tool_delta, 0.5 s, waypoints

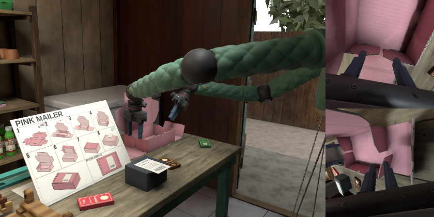R 58 428 1584, -49 77 -42, 39 62 68, 17. L -125 462 1374, -1 100 1, 78 2 -62, 58. Base. Camera 538, 0 23 97, 100 -2 0

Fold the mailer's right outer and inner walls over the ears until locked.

R475520525458499501483 L499503517498500500504 B500500500
